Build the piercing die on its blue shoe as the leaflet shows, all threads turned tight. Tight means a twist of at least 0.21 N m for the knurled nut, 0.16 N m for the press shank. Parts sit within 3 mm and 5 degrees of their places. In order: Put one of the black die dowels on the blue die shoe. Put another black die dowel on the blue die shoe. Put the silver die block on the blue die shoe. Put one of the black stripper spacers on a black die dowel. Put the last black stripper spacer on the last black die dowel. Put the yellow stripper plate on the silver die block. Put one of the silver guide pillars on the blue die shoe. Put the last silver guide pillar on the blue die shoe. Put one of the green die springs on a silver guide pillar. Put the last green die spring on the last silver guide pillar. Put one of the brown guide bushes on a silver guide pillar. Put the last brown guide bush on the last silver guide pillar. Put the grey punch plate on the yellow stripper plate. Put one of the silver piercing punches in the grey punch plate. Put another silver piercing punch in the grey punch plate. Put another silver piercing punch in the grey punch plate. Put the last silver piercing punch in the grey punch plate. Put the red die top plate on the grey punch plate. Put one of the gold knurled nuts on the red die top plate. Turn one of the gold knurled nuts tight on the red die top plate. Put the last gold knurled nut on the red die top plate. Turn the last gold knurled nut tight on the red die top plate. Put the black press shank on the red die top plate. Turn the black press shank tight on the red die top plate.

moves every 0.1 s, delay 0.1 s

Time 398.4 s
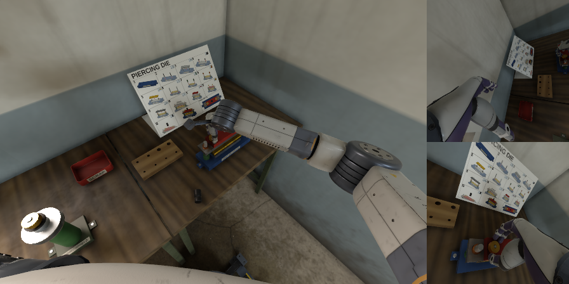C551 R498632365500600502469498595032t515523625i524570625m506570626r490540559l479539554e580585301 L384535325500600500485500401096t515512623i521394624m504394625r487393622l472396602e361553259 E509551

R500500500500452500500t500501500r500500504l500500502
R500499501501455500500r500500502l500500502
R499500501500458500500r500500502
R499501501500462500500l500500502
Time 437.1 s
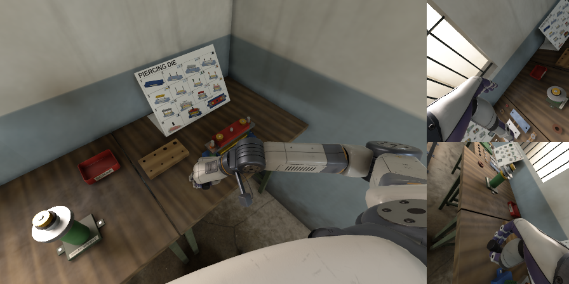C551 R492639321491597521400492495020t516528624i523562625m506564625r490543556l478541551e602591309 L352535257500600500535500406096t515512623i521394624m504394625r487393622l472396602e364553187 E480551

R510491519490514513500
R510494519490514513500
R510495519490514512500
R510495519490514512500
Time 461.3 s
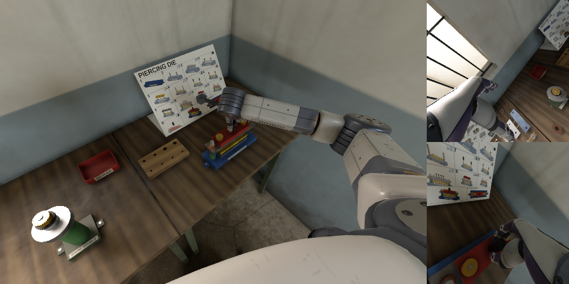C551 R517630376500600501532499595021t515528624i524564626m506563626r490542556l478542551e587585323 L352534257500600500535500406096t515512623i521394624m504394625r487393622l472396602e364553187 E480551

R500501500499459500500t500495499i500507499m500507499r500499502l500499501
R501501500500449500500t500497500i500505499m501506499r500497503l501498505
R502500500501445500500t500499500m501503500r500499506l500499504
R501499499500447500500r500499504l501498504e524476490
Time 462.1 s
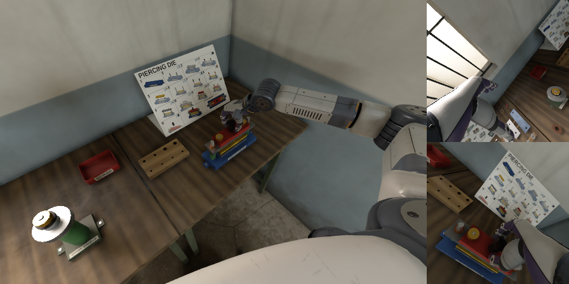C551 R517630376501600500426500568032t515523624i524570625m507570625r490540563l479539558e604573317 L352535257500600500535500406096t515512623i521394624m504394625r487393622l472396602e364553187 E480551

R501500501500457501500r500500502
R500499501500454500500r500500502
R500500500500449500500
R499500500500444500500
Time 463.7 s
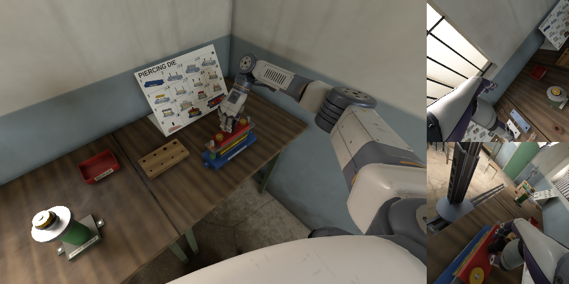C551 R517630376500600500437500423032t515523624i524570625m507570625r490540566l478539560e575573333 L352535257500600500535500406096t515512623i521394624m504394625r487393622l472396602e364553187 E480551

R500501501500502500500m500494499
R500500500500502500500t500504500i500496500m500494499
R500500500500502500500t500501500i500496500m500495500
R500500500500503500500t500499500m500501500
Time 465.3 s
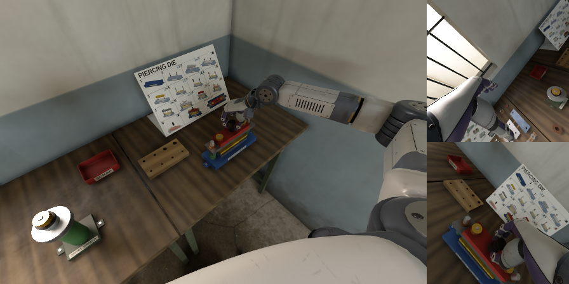C551 R517630376500600499420501560020t513529624i524565625m506563625r490541558l479540553e604571317 L352535257500600500535500406096t515512623i521394624m504394625r487393622l472396602e364553187 E480551

R498499499501548500500
R498499499501551500500
R498499500501555500500r499501499l500501499
R497500500500558500500
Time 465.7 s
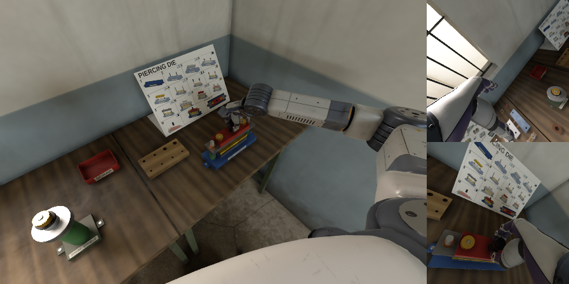C551 R517630376500600499471501596019t514529624i524565625m506563625r490541556l478541551e602575318 L352534257500600500535500406096t515512623i521394624m504394625r487393622l472396602e364553187 E480551

R497499500501551499500
R497499501501540499500
R498499501500523499500
R499499501500510499500
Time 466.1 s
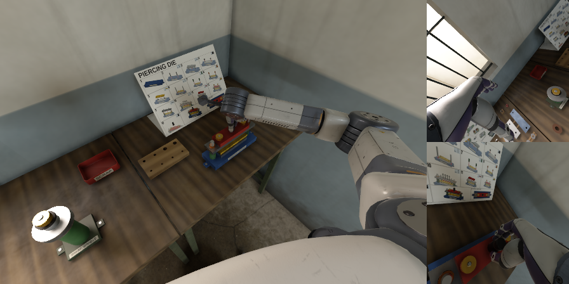C551 R517630376499600500532500595020t514529624i524565625m506563625r490542556l478542551e589583323 L352535257500600500535500406096t515512623i521394624m504394625r487393622l472396602e364553187 E480551

R499499500
hold
hold
R498499501500500500500
R498499501500499500500t502507498i499496499m500496498r500501500
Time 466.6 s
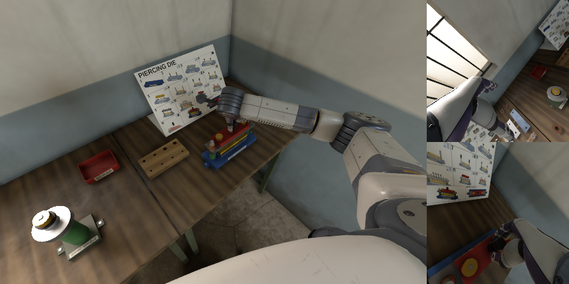C551 R517630376500600500536500593020t514529624i524565625m506563625r490542556l478542551e586584324 L352534257500600500535500406096t515512623i521394624m504394625r487393622l472396602e364553187 E480551

R499500501500495500500t500501500i500499500m500499500r500501500
R499500500500488500500t500498500i500502500m500502500r500499500
R499500500500478500500t500496500i500504500m500504500r500499500
R499501500500467500500i500505500m500504500
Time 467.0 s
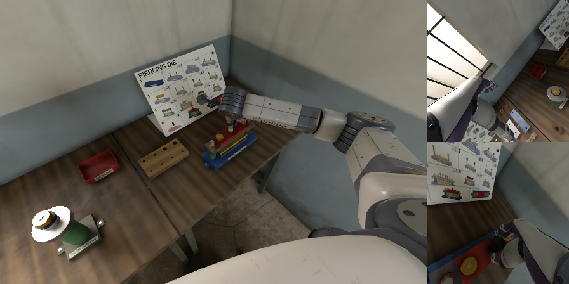C551 R517630376500600500527500596024t514527624i524566625m506565625r490542556l478542551e588584324 L352535257500600500535500406096t515512623i521394624m504394625r487393622l472396602e364553187 E480551

R500501500500455500500i500501500e533482486
R501500500500448500500t501498500i500500501m500503500r500500503l500500502
R501499500500447501500t501499500r500499504l500499503
R501500500500449501500i500501500m500502500r500499507l501498506e521479491
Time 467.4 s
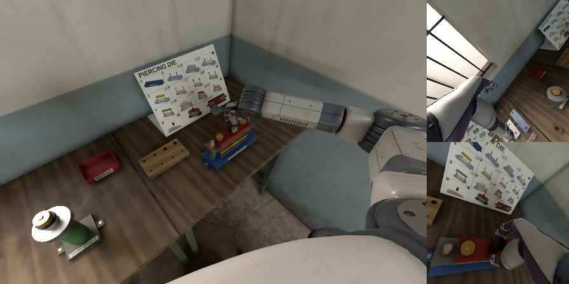C551 R516630376501600499469501595030t514524624i524569626m506569625r490541558l478541552e599578319 L352535257500600500535500406096t515512623i521394624m504394625r487393622l472396602e364553187 E480551

R500500501500453501500l500499503
R500499501501456501500r500500504l501498503
R500499501500458501500l501499503
R501499501500457501500r500500502
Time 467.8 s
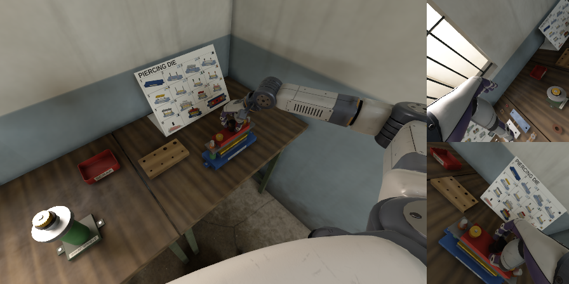C551 R517630376501600500419501559031t515524624i524570625m506570625r490540564l479539557e604572317 L352535257500600500535500406096t515512623i521394624m504394625r487393622l472396602e364553187 E480551

R500499501500457501500r500500502
R500500501500453501500l500500501
R499501500500448500500
R499500500500443500500
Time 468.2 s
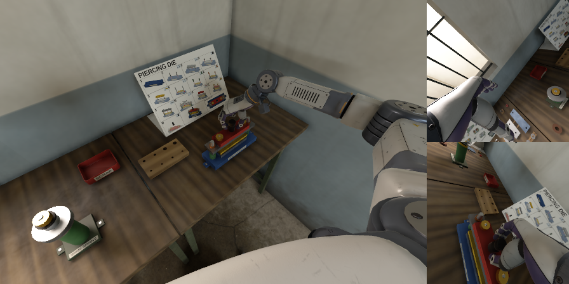C551 R517630377500600500400500504031t515524624i524570625m506570625r490540566l479539559e599573321 L352534257500600500535500406096t515512623i521394624m504394625r487393622l472396602e364553187 E480551

R499499500500441500500e451502527
R500499500500446500500
R499499500500456500500
R500500499500470499500e470492514
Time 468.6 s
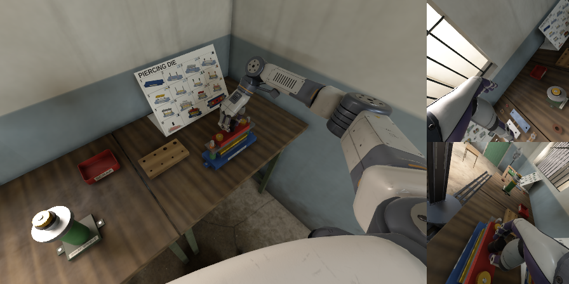C551 R517630376499600500423499436031t515524624i524570625m506570625r490540566l479539559e583575329 L352535257500600500535500406096t515512623i521394624m504394625r487393622l472396602e364553187 E480551

hold
hold
hold
hold
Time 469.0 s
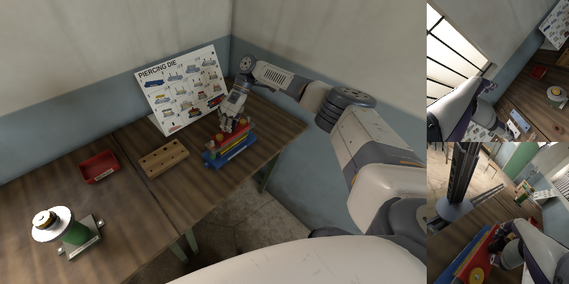C551 R517630376499600500436500423031t515524624i524570625m506570625r490540566l479539559e575573333 L352535257500600500535500406096t515512623i521394624m504394625r487393622l472396602e364553187 E480551

hold
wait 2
R500501500
hold
hold
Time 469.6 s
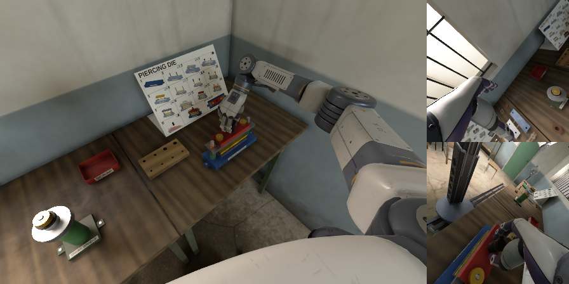C551 R517630376500600500436500423031t515524624i524570625m506570625r490540566l479539559e575573333 L352535257500600500535500406096t515512623i521394624m504394625r487393622l472396602e364553187 E480551

hold
Rt500505500i500495500m500495500
hold
R500500500500501500500i500495500m500495500
R500500500500502500500t500499500i500495500m500495500
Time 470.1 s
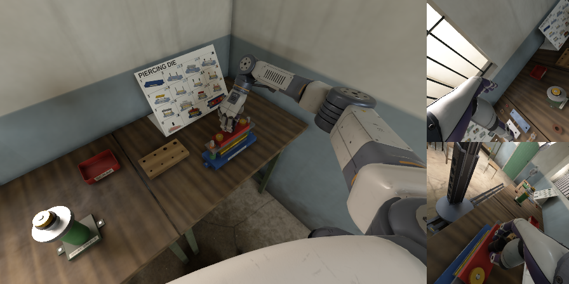C551 R517630376500600500436500423024t515527624i524565625m506566625r490540566l479539559e575573333 L352535257500600500535500406096t515512623i521394624m504394625r487393622l472396602e364553187 E480551

R500500500500502500500i499500500m500495500
R500500500500503500500t500502500i499499500m500499500
R500500501500511500500t501509498i499497499m500498498r500500499
R500500501500522500500t501512497i500495498m500496497r500500497l501500497
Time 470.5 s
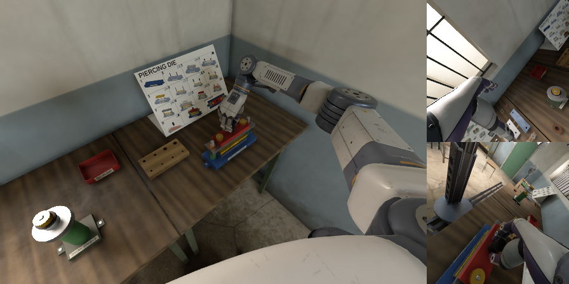C551 R517630376500600500433500426023t515526625i523564626m506563626r490540566l479539559e576573333 L352535257500600500535500406096t515512623i521394624m504394625r487393622l472396602e364553187 E480551

R500500500500537500500t501509498
R501499500500550500500t502509498i499495499m500495498r500500497e547499478
R501499499500557500500r500500497l501500497
R500499499500558501500t502511497i499494498r500500497
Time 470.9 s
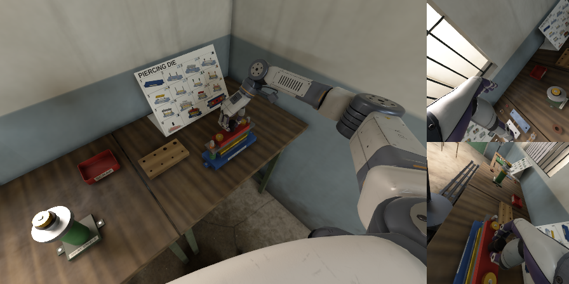C551 R517630377501600500405501469020t514528624i524564625m507563625r490540563l479539556e587574327 L352535257500600500535500406096t515512623i521394624m504394625r487393622l472396602e364553187 E480551

R500499499501553501500t502512497i499493498m499494498r500500497l500500498
R500499499501548501500t503513497i499493498r500500497l500501498e526488484
R499499499501544501500
R499499499500543501500r500501498e510506490
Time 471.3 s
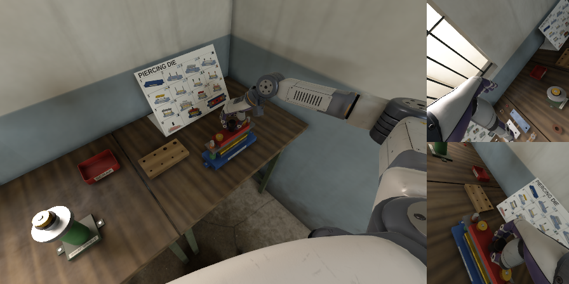C551 R517630376501600500407501537020t514529624i524564625m506563625r490540559l479539553e601571319 L352534257500600500535500406096t515512623i521394624m504394625r487393622l472396602e364553187 E480551

R499499499500543500500r500501498l500501499e503519491
R499499500500545500500
R499499500501548499500
R499499500501551499500t504513497i498492498r499501499l500501499
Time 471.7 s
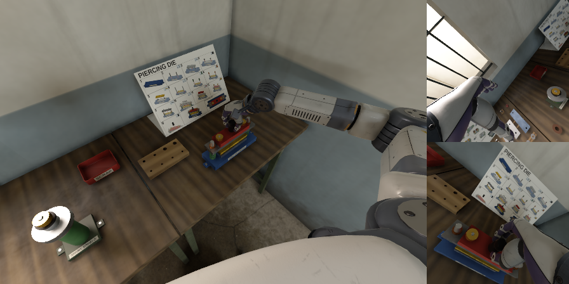C551 R517631376500600499442501582020t513529624i524564625m506563625r490541557l479540552e604575316 L352535257500600500535500406096t515512623i521394624m504394625r487393622l472396602e364553187 E480551

R498499500501556499500
R498499500501557500500
R498499500501550500500r500501499
R499499500500538499500e467513514
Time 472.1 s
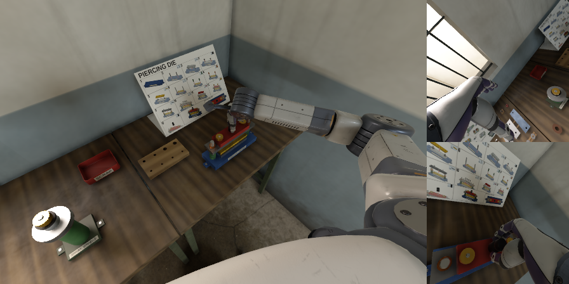C551 R517631376499600500510500599020t514529624i523564625m506563625r490542556l478541551e594582320 L352535257500600500535500406096t515512623i521394624m504394625r487393622l472396602e364553187 E480551

R499499500500522499500
hold
R499499500500502499500
hold
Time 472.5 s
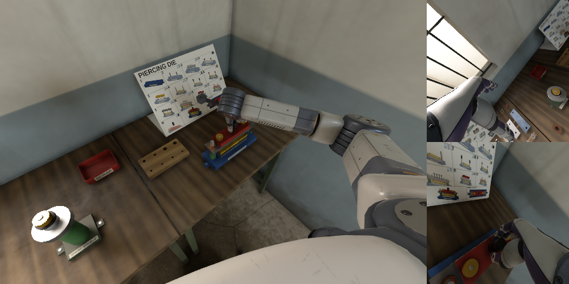C551 R517630376499600500536500593020t513529624i523564625m506563625r490543556l478541551e587586323 L352534257500600500535500406096t515512623i521394624m504394625r487393622l472396602e364553187 E480551

hold
R499499501500496499500t502507499i499496499m500497499
R499499501500491499500t501500500i500499500m500499500
R499500500500482500500t500498500i500502500m500502500
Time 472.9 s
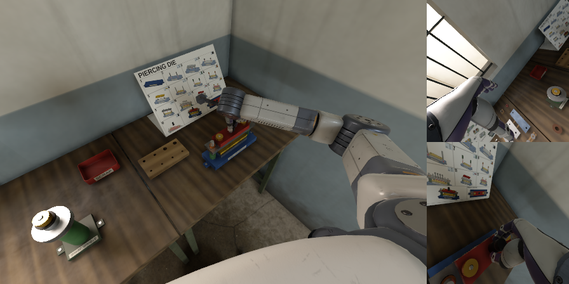C551 R517630376500600500534500594021t513528625i523564626m505563625r490543556l478541551e586586323 L352534257500600500535500406096t515512623i521394624m504394625r487393622l472396602e364553187 E480551

R499500500500473500500t500496500i500504500m500504500
R500501500500460500500t500496500i500506500m500506500r500499502l500499501
R501501500500450500500t501497500m501506500r500497503l500498505e535479485
R502500499500446500500t501499500m501503500r500498506
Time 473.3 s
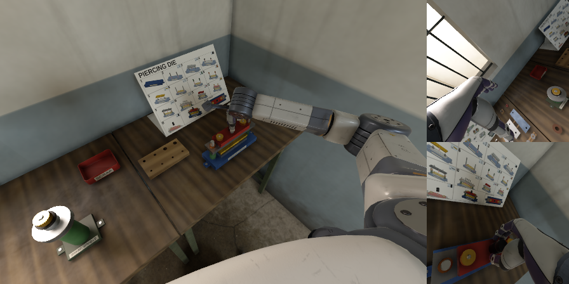C551 R516630377500600500493500600030t513523625i523569626m506568625r490542557l478541552e594583321 L352535257500600500535500406096t515512623i521394624m504394625r487393622l472396602e364553187 E480551

R501499499500447501500r500499504e525476490
R501500500500450501500l501500502
R501500501500454501500r500500502
R500500501500456501500r500500502l500500502
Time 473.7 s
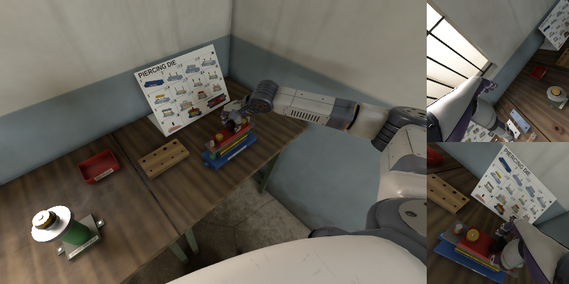C551 R516631376501600500431501573032t514523625i523570626m506570625r490540562l479539556e603574317 L352534257500600500535500406096t515512623i521394624m504394625r487393622l472396602e364553187 E480551

R500499501500456501500r500500502l500500502
R500500501500456501500r500500502
R500500501500454500500r500500502l501500502
R500500500500449500500r500500502
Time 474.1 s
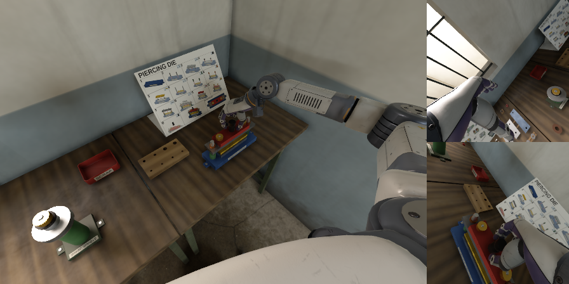C551 R517630377500600500403500523032t514523625i523570626m506570625r490540565l478539558e602574319 L352534257500600500535500406096t515512623i521394624m504394625r487393622l472396602e364553187 E480551

R499500500500444500500
R499500500499441500500e451503527
R499500500499444500500
R500499500500454500500
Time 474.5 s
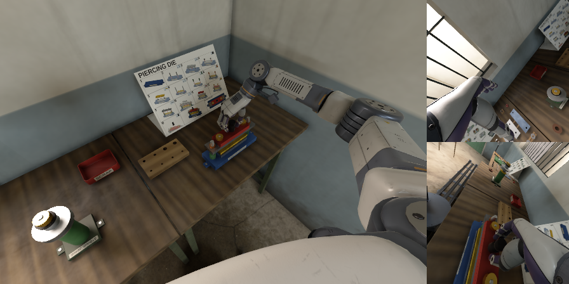C551 R516630376500600500412500453032t514523625i523570626m506570625r490540566l479539560e588577326 L352534257500600500535500406096t515512623i521394624m504394625r487393622l472396602e364553187 E480551

R500500500500467499500e467492515
R501500500500482499500
hold
hold
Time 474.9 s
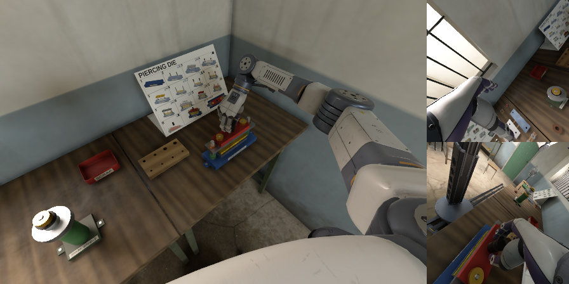C551 R517630377499600500437499423032t514523625i523570626m506570625r490540566l479539560e575574333 L352535257500600500535500406096t515512623i521394624m504394625r487393622l472396602e364553187 E480551

hold
R500500500500501499500t501505500i500495500m500496500
Rt501506500i500494500m500495500
R500499500500502500500t501506500i500494500m500495500
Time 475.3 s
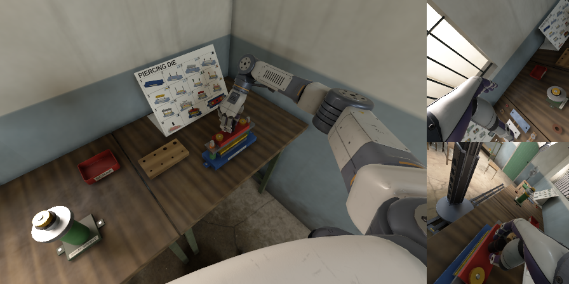C551 R516630376500600500436500423027t515526625i523568626m506568625r490540566l479539560e574574333 L352535257500600500535500406096t515512623i521394624m504394625r487393622l472396602e364553187 E480551

R500500500500502500500t500502500i500494500m500495500
R500500500500502500500t500500499i500499500m500495500
R500500500500503500500i500499499m500497500
R501500500500511500500t501508498i500495498m500498499r500500499l500500499
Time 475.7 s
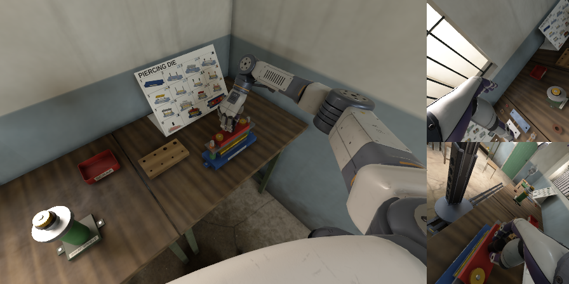C551 R516630376500600500435500424023t515526625i524564626m507563626r490540566l479539560e575574333 L352535257500600500535500406096t515512623i521394624m504394625r487393622l472396602e364553187 E480551

R501500500500522500500t501514497i499492498m500497498r500500497l500500497
R501500500501537500500m500496498e538500484
R501500500501550500500r500500497l501500497
R501500500500557500500t503513497i498492498m499495498r500500497
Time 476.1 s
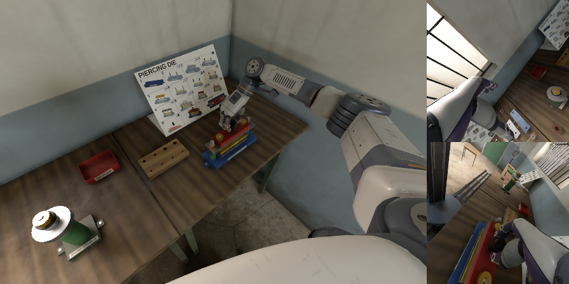C551 R517631376501600500413501451020t514529624i524563626m507563625r490540563l479539557e583575329 L352535257500600500535500406096t515512623i521394624m504394625r487393622l472396602e364553187 E480551

R500500500500558501500t504515496i498491497m499493497r500500497l501501498
R500500500500553501500r500500497l500500498
R500500499501547501500r500500497l500500498e526488485
R499500499501543500500l500500498
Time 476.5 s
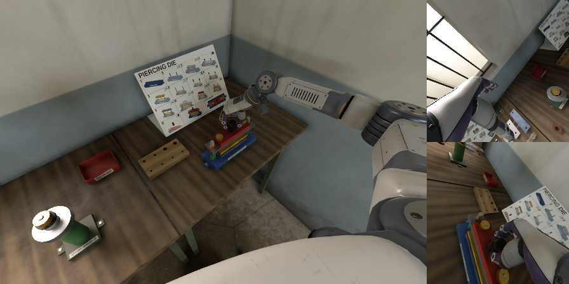C551 R517631377501600499402501522019t514529624i524563626m506563625r490540560l479540554e599574321 L352535257500600500535500406096t515512623i521394624m504394625r487393622l472396602e364553187 E480551

R499500499500542500500e510502491
R499500499500542500500m500495498r500501498l500501498
R499500499500544500500
R499500500501548500500
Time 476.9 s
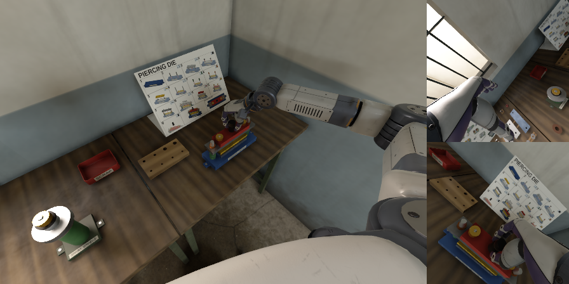C551 R517631376500600499429501571019t514529624i524563626m506563625r490540557l479540552e604573317 L352535257500600500535500406096t515512623i521394624m504394625r487393622l472396602e364553187 E480551

R499500500501551500500r499502499l500501499
R499500500501555499500
R498499500500558499500
R498499500500551499500
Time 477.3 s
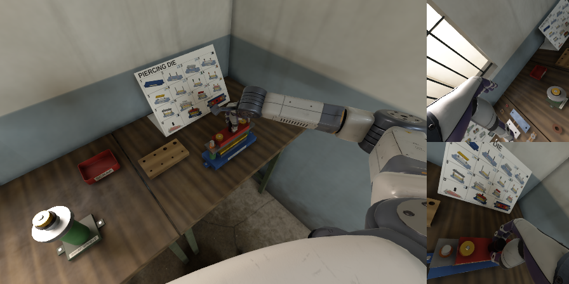C551 R517631376499600500490500599019t514529624i524563625m506563625r490542556l478541551e599578319 L352535257500600500535500406096t515512623i521394624m504394625r487393622l472396602e364553187 E480551

R498499500500540499500
R499499500500524499500
hold
Rt506515496m500494497r500501500
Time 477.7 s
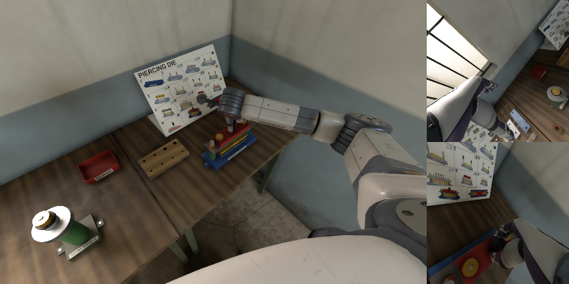C551 R517631376499600500536500593019t513529624i524563625m506563625r490542556l478542551e587585323 L352535257500600500535500406096t515512623i521394624m504394625r487393622l472396602e364553187 E480551

R499499501500500499500
hold
R498499500500498499500t502508498i499495499m500497499
R499500500500494499500t499501500i500499500m500500501
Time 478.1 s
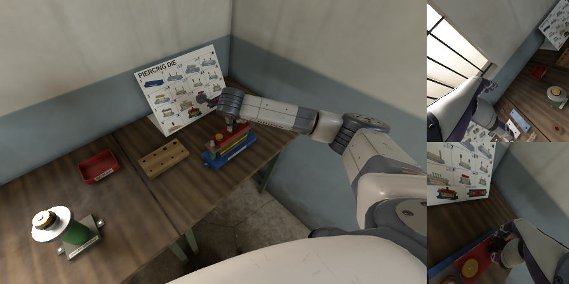C551 R517631376500600500537500593019t515529624i524563626m506562624r490543556l478542551e586585324 L352535257500600500535500406096t515512623i521394624m504394625r487393622l472396602e364553187 E480551

R499500500500487500500t499498500i500502500m500502500
R499500500500479500500t500496500i500504500m500504500
R500500500500468500500t501495500i500506500m500506500r500499502l500499501
R500501500500455500500m500505500r500498503l500499503
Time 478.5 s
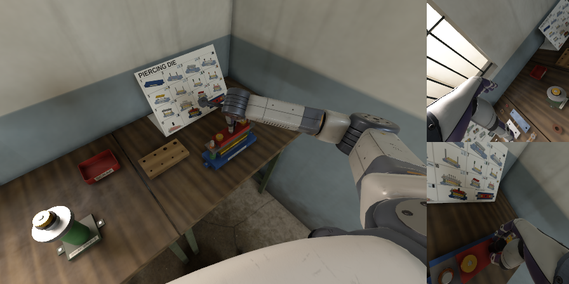C551 R516631376500600500517500599026t514525624i524567626m506566625r490543556l478541551e590584323 L352535257500600500535500406096t515512623i521394624m504394625r487393622l472396602e364553187 E480551

R501501500500447500500t501499500r500497504l501498504e535478485
R501500500500445500500r500499506l501499505
R501499500500448500500l500499503e521475493
R501500501500453501500r500499503l500500502
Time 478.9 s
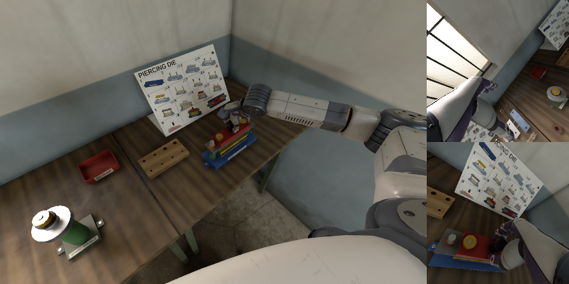C551 R516631376501600500452501588032t515523624i524570626m506570625r490540562l479539556e601577318 L352534257500600500535500406096t515512623i521394624m504394625r487393622l472396602e364553188 E480551

R501499501500456501500r500500502l500500502
R501500501500457501500r500500502
R500499501500457501500l501500502
R500500501499457501500r500500501
